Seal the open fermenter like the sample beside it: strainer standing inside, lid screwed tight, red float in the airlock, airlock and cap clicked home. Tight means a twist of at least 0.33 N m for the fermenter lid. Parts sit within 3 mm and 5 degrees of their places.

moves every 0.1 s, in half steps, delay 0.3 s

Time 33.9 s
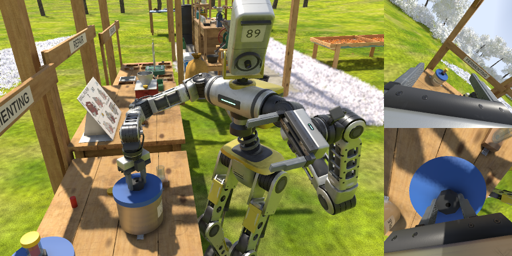C526 R450667475500600501578499563048e447620546 L539578390404507474473458587110e607642423

R500500500499500502517
hold
hold
hold
R500500500500476500500
R500500500500436500500
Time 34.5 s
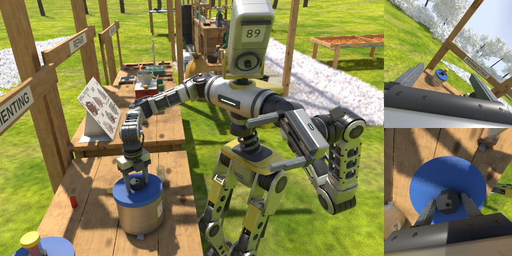C526 R450667474500600501579500562065e447620546 L539578390404507474473458587110e607642423

R500498500500406500500
R500500500500396500500
R500500500500394500500
R500500500500394500500
R500500500500394500500
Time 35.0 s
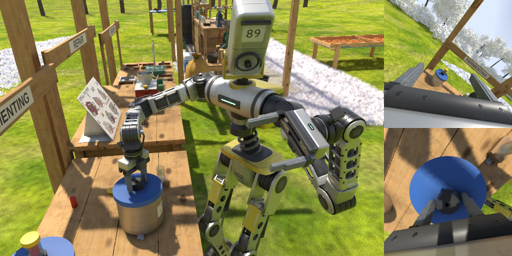C526 R450666475500600501539500592065e446618546 L539578390404507474473458587110e607642423

R500500500500394500500
R500500500500394500500
R500500500499394502500
R500500500499394502500
R500500500500394500500
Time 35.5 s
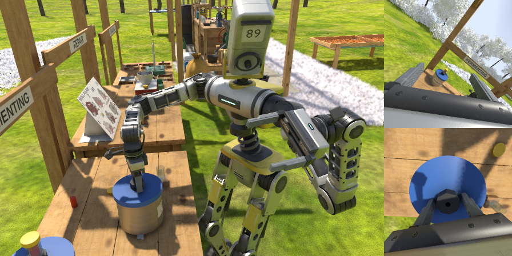C526 R450667475500600500445499583065e445616546 L539578390404507474473458587110e607642423

R498500499500394500500
R498500499500394500500
R500500500500394500500
R502500501500396500500
R500500500500396500500
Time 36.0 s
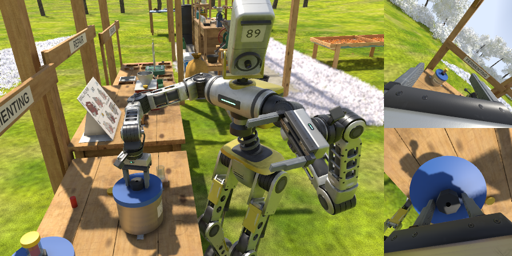C526 R450667474499600499400499490065e445613547 L539578390404507474473458587110e607642423

R500500500500394500500
R500500500500394500500
R500500500500394500500
R500500500500394500500
R500500500500394500500
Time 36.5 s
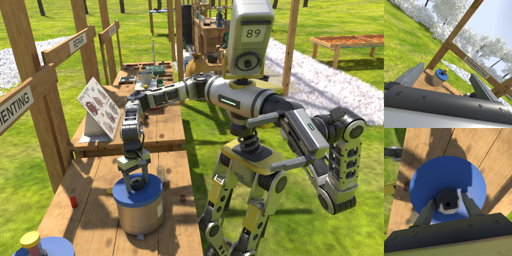C526 R450667474500600499444500417065e444612547 L539578390404507474473458587110e607642423

R500500500500394500500
R500500500500394500500
R500500500500418500500
R500498500500460500500
hold
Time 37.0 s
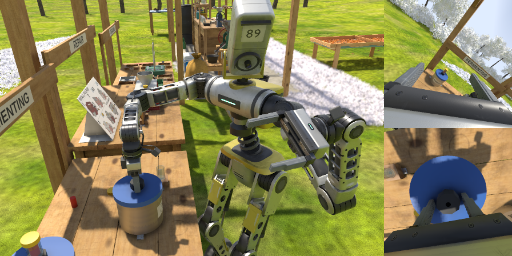C526 R450667475501600500547499412065e444610547 L539578390404507474473458587110e607642423

hold
R500500500500500500460
R500502500500500500460
R500502500500500500460
R500502500502500501490
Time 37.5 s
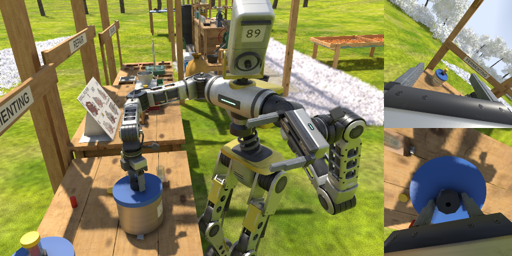C526 R450666475501600500562499421065e444610546 L539578390404507474473458587110e607642423

R500502500502524501490
R500502500502568501490
R500502500502600501500
R500502500502610501500
R500502500500610500500
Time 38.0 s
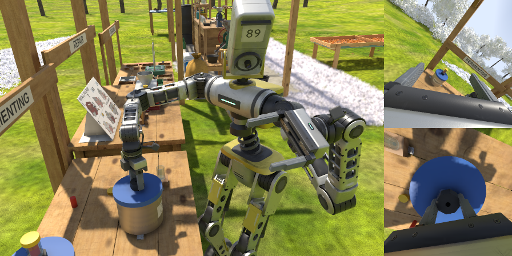C526 R450666474501600500551499414048e444610547 L539578390404507474473458587110e607642423

R500502500500610500500
R500502500500610500500
R500502500500610500500
R500502500501610498500
R500502500501612498500
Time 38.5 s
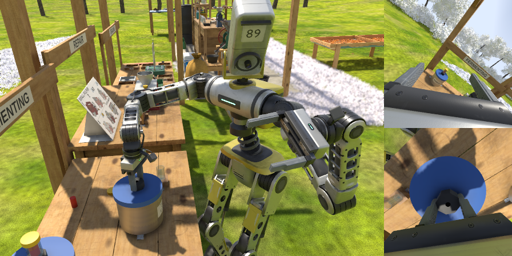C526 R450667474500600499453499412048e444612547 L539578390404507474473458587110e607642423

R500502500501612498500
R500502500501610498500
R500502500501610498500
R500502500500610497500
R500502500498610499500
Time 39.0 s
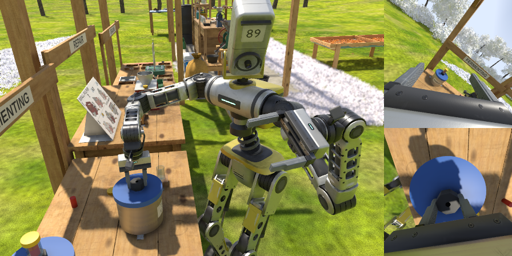C526 R450667474499600499400499495048e445614547 L539578390404507474473458587110e607642423

R500502500498612499500
R500502500498612499500
R500502500498610499500
R500502500498610499500
R500502500498610499500
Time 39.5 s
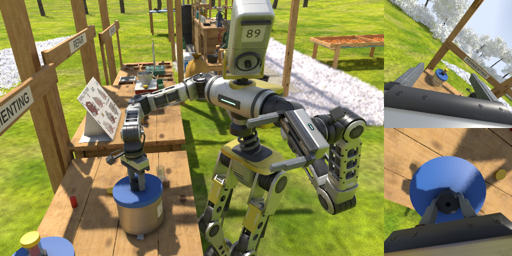C526 R450667474499600501444499583048e446617546 L539578390404507474473458587110e607642423

R500502500498594499500
R500500500498564499500
R500500500497536500500
hold
hold
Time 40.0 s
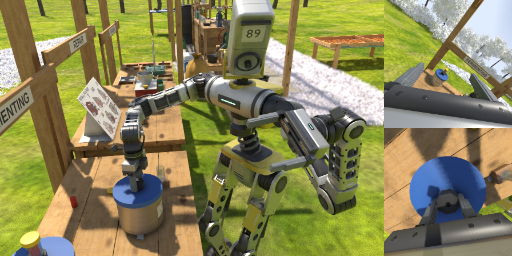C526 R450667474500600501532499595048e446619545 L539578390404507474473458587110e607642423

hold
R500500500499512502519
hold
hold
R500500500
hold
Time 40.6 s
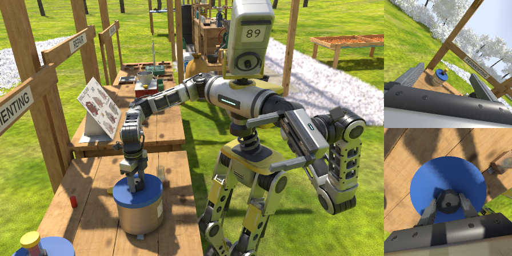C526 R450667475499600501540499592067e446619546 L539578390404507474473458587110e607642423

hold
R500476500
R500454500
R494442501497496500500
R487446505496490502500
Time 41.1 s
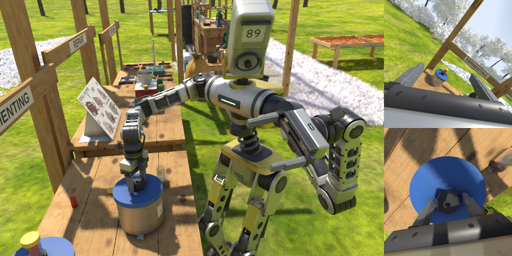C526 R450667475499600501542500591067e446619546 L539578390404507474473458587110e607642423

R468462511491480509500
R449484518487470515497
R430504524483462520500
R419518529481456523500
R412530531480452528500
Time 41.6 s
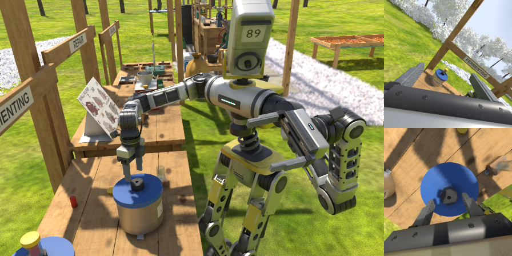C526 R445655476495600496532506595065e444613551 L539578390404507474473458587110e607642423

R408536533484452530500
R408540533487456532500
R409542532486458534497
R412544531488458535497
R413546534491460538500
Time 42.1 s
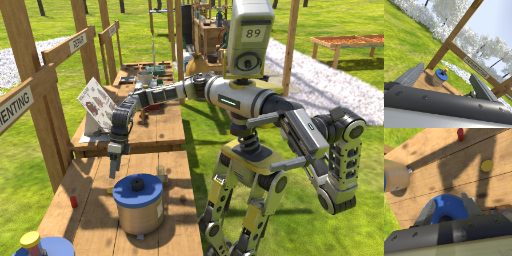C526 R420662485475593472483524596064e442616572 L539578390404507474473458587110e607642423

R414546532492462539500
R415546531494464540500e511508537
R419544529494466540500
R426542529495470538500
R440536524497476532500
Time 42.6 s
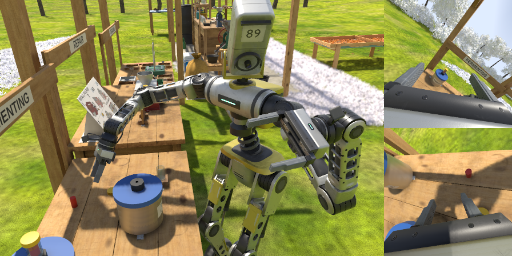C526 R397674494459579453443518580061e445620586 L539578390404507474473458587110e607642423

R452528516499482526500
R468518511497488518500
R479512509499492512500
R487506505
hold
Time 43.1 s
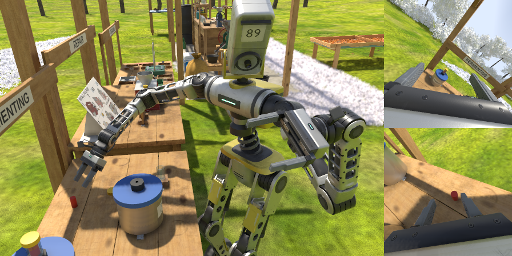C526 R382683500451566443425502566061e447623588 L539578390404507474473458587110e607642423

hold
hold
hold
R492518487500500500497
R481538475498500499484
R478548472
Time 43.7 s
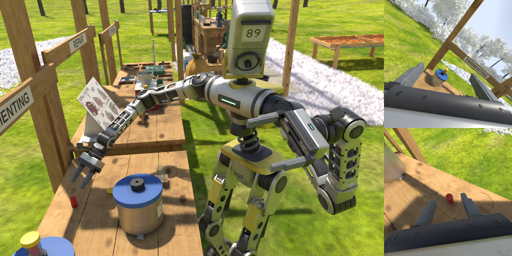C526 R380684501450564441424500564061e447623588 L539578390404507474473458587110e607642423

R479544478500500500497
R485538482
R489528488
R495516494
hold
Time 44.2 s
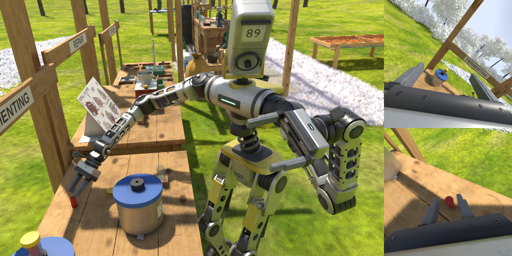C526 R375694495451564441423500564042e446629575 L539578390404507474473458587110e607642423

hold
R499500502
hold
hold
R500500500500500500479
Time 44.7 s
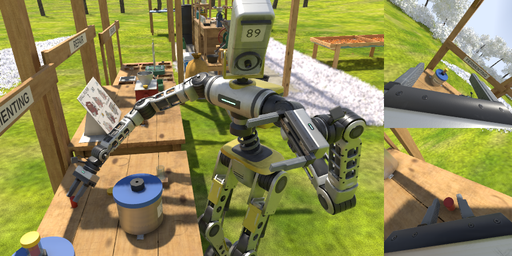C526 R374697494451564441423500564042e447630573 L539578390404507474473458587110e607642423

hold
hold
hold
hold
hold
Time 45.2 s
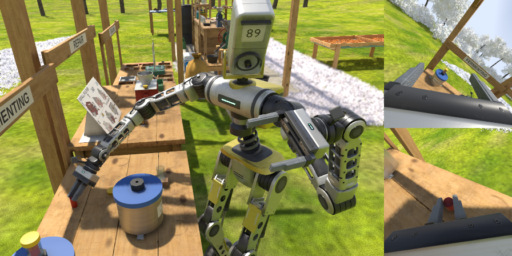C526 R374697494451564441423500564023e447630573 L539578390404507474473458587110e607642423

R503476502500498500500
R510452507500496500500
R531436519500488500500
R555438533500478500500e499452582
R571446545500472500500
R580456549500470500500
R586464551500470500500
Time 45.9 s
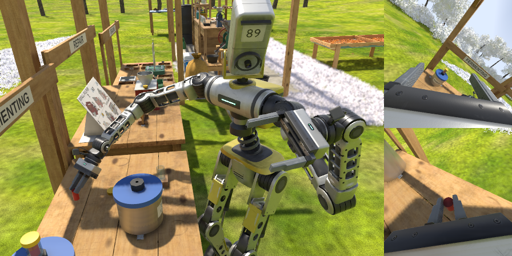C526 R381685498456564437418500557023e446622585 L539578390404507474473458587110e607642423

R587468554500468500500
R589474555500468497500
R590476556498468499500
R590480556500468500500
R592482557500468500500
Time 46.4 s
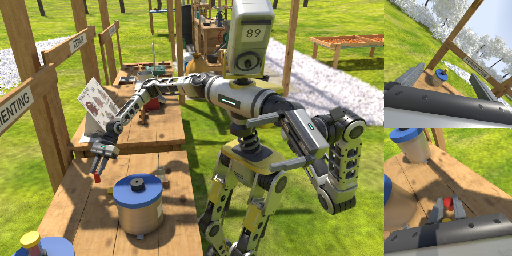C526 R403675512475564428406500533023e453613608 L539578390404507474474458587110e607642423

R592484557500468500500
R589486558500470500500
R583488553498470499500
R576490548498472499500
R557494537500480500500
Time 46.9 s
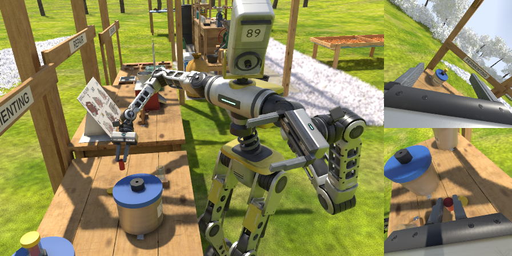C526 R427671527495565424400500506023e465603623 L539578390404507474473458587110e607642423

R536496525501488498500
R516498511501494498500
R507500505500496500500
hold
hold
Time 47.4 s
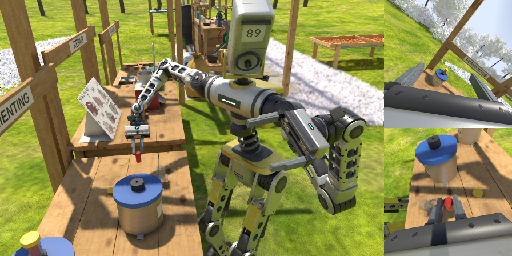C526 R441669536508564424400500490023e471596629 L539578390404507474473458587110e607642423

hold
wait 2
R522500493
R545502488
R559502485
R563502483
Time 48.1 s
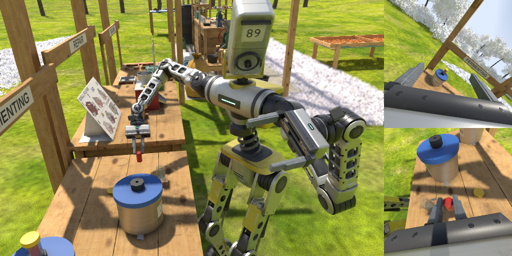C526 R442669535508564424401500489023e472596629 L539578390404507474473458587110e607642423

R563502483e507496505
R562504485e505500503
R554508486
R544516489
R525522493
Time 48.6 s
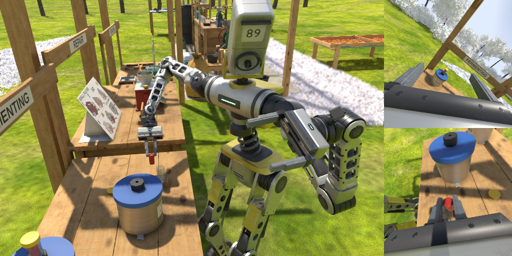C526 R459670531508564424401500489023e474594630 L539578390404507474473458587110e607642423

R508528496
R500532500
R500534500
R500532500
R502528501
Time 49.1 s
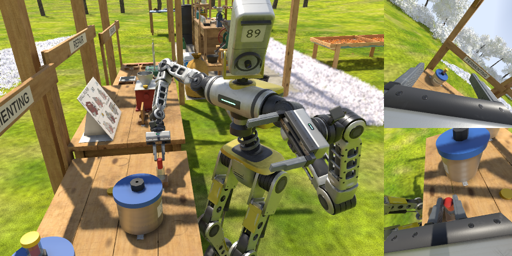C526 R465676529508564424401500489023e471597628 L539578390404507474473458587110e607642423

R499516502
hold
R500500500
hold
hold
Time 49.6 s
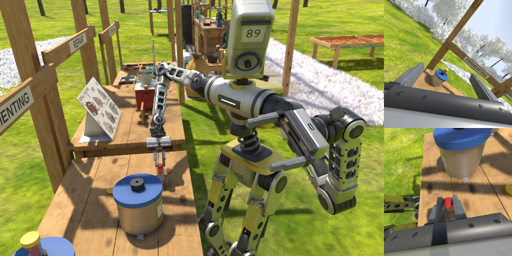C526 R465682529508564424401500489023e469601627 L539578390404507474473458587110e607642423

R500500500500500500537
hold
hold
hold
hold
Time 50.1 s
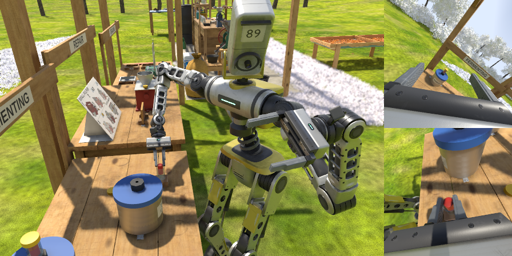C526 R465682529508564424401500489060e469601627 L539578390404507474473458587110e607642423

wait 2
R500520493
R502540487500500500496
R502552487
R501550488500500500497
R502540490
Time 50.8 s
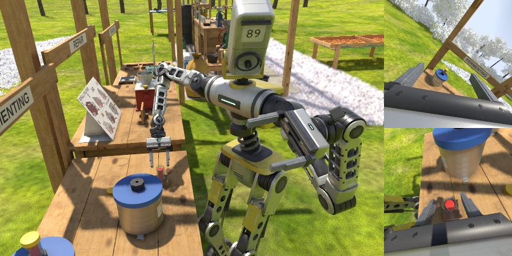C526 R465685528508564424401500489060e467604625 L539578390404507474473458587110e607642423

R501528491
R498516496
hold
hold
R502500501500500500460
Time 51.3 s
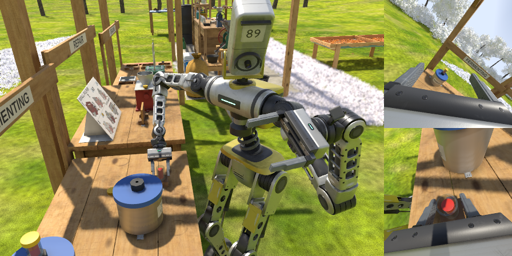C526 R465695525509564424401500489055e463612621 L539578390404507474473458587110e607642423

R502500501500500500460
R500500500500500500462
hold
hold
hold
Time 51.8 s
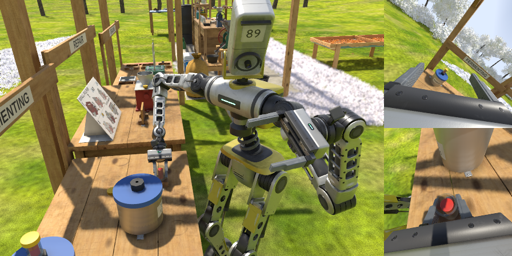C526 R465695525508564424401500489037e464612621 L539578390404507474473458587110e607642423

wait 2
R500474500
R500448500
R498428496
R498420489
R496410475
R491404460
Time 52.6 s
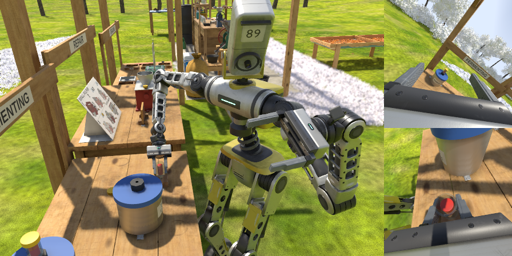C526 R465686525508564424401500489037e465606624 L539578390404507474473458587110e607642423

R487406442
R483414430
R481424419e456522455 Le500500500
R478432413498502499500
R474434401
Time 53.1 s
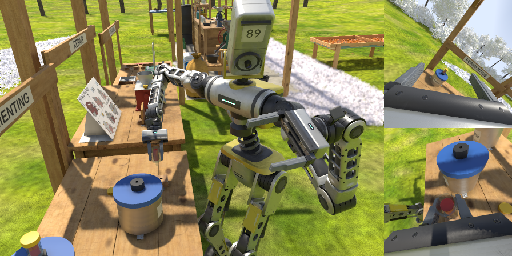C526 R462662513508565424401500489037e465604623 L539578390404507474473458587110e607642423

R475444397
R476456398
R475464397e452506398
R476482402
R478498413
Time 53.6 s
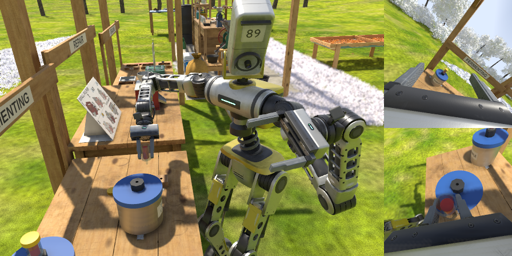C526 R455646488508564424401500489037e449609602 L539578390404507474473458587110e607642423

R484514442
R492524473
R497522493
R498510499
hold
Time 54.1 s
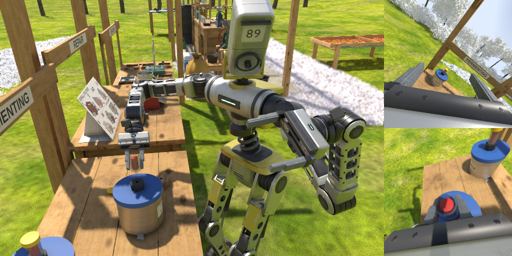C526 R451647469508564424401500490037e443611583 L539578390404507474473458587110e607642423

hold
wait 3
R500510500
R502520501
R502520501
R500516500
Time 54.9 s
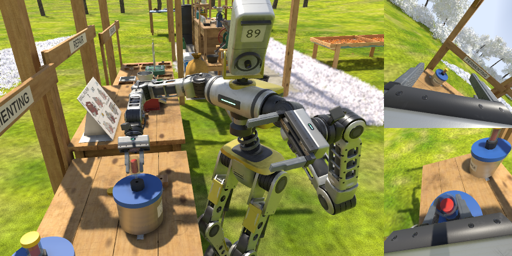C526 R450649469508564424401500490037e443612583 L539578390404507474473458587110e607642423

R500514500
R500512500
R500508500
hold
hold
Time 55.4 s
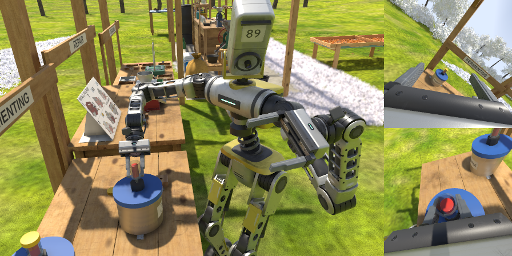C526 R451653469508564424401500490037e443614583 L539578390404507474473458587110e607642423

hold
R500512500
R500526500
R501528498
R501524496
R501522496
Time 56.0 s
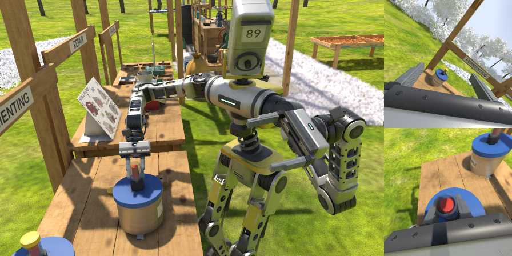C526 R451655469508564424401500490037e443615583 L539578390404507474473458587110e607642423

R500530493
R501538491
R502542490
hold
hold
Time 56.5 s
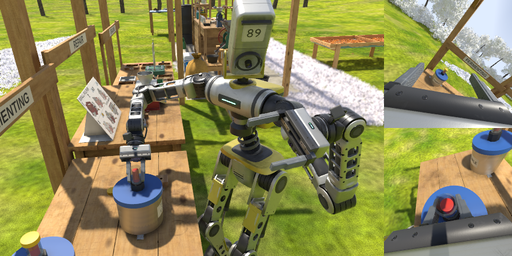C526 R451658469508564423401500490037e444617582 L539578391404507474474458587110e607642423

R500532493
R501520496
R501512498
R500504500e498490496
R500498500
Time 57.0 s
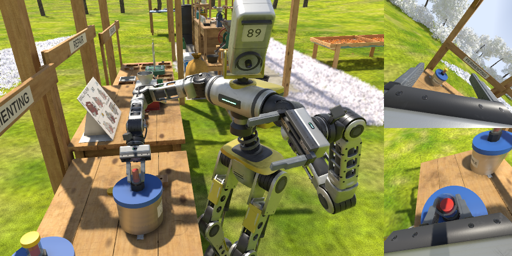C526 R451658468508563423401500490037e444617582 L539578390404507474473458587110e607642423

R500496500
hold
R500494500
hold
hold
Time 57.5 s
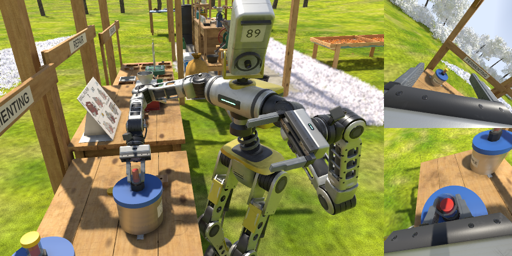C526 R451658469508563423401500490037e443616583 L539578390404507474473458587110e607642423

R500494500503500500525
hold
hold
hold
hold
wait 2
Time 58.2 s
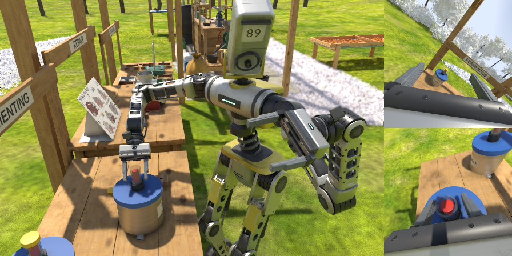C526 R450657468508564424401500490062e443615582 L539578390404507474473458587110e607642423

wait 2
R500480510
R499456519
R496442524
R493444527500500500503
R483456542500506500500
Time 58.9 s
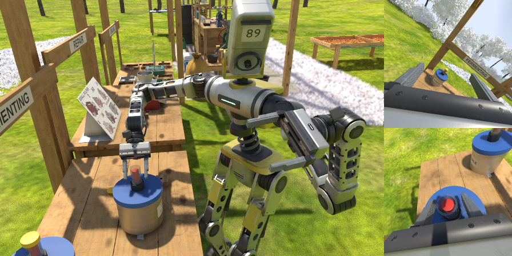C526 R450652470508564424401500490062e443613584 L539578390404507474473458587110e607642423

R470476560503512500504
R455512571506518499500
R448544574504520501503
R448564571504522501500
R447570568506522499503
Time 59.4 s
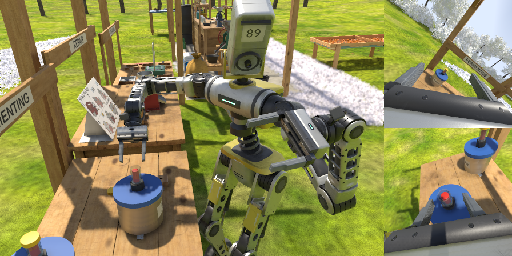C526 R444644484502566425400500498069e447608597 L539578390404507474473458587110e607642423

R447574565506520499500
R448576564504520501503
R449576562503520500500
R449578562504518498503
R450580560506518499500
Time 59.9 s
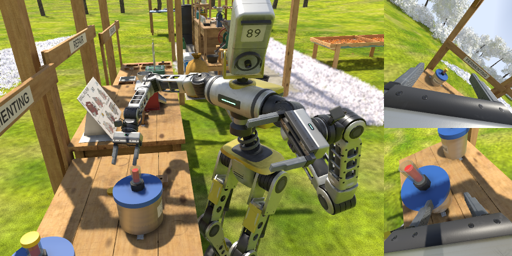C526 R430663502487569429402500517078e454610610 L539578390404507474473458587110e607642423

R453580560506520499500
R457576555504518498500
R460568547503516500500e498506496
R470552535503512500500
R480532522502508501500
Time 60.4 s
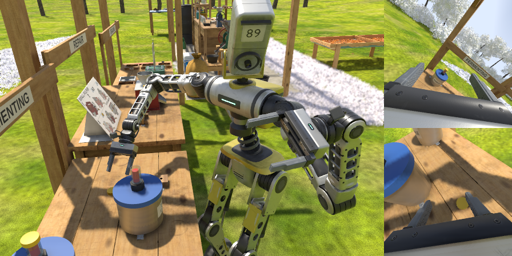C526 R418684518477572434406501534081e457612613 L539578390404507474473458587110e607642423

R489516512
R497506505500502500500
R499502502
hold
hold
